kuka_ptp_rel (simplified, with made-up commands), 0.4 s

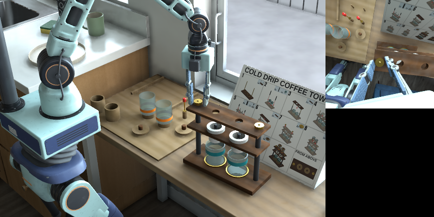R joints 27 23 -10 110 5 48 -68, 398 -260 989, 0 0 -100, 47 -88 0, 38. Torso joints 385. Base. Camera -690 -1292 1881, 57 63 -53, 73 -69 -4

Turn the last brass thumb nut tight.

PTP_REL {A1 7.97, A2 -0.25, A3 9.68, A4 0.00, A5 -5.26, A6 -0.07, A7 -41.26}
